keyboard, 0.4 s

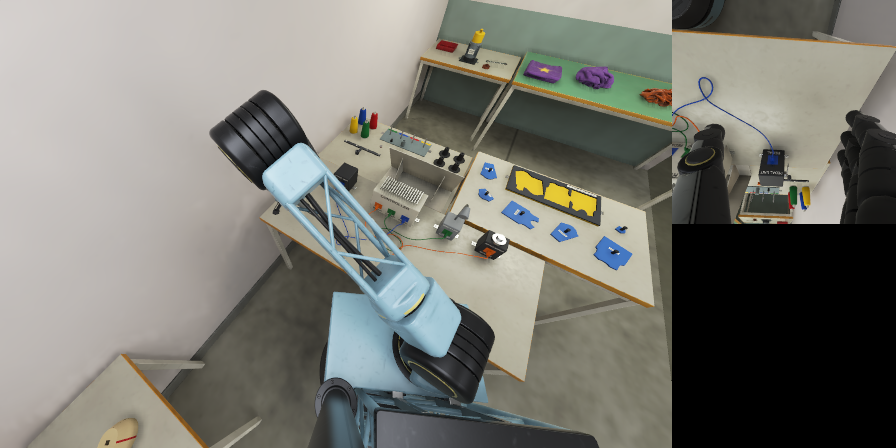R -181 857 647, 19 94 28, -84 0 54, 152, tips 0 -93 176, 30 90 178, 0 90 178, -30 91 178. Base. Camera 1061, 0 85 53, 100 0 0

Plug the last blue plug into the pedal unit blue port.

esc
